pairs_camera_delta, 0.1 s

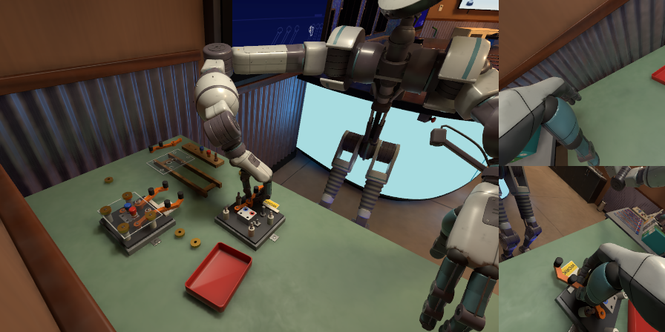R 13 97 825, -12 80 59, 93 29 -21, 8, tips 22 43 154, 34 72 154, 9 70 154. L 297 183 392, -5 83 56, 55 -45 71, 119, tips 21 14 152, 30 -130 154, 6 -130 154. Base. Camera 600, 4 -83 -56

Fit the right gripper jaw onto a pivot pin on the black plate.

R: position x=+0 y=+0 z=+0 grip=+1 thumb thumb_x=+0 thumb_y=-1 thumb_z=+0 index index_x=+0 index_y=+1 index_z=+0 middle middle_x=+0 middle_y=+1 middle_z=+0
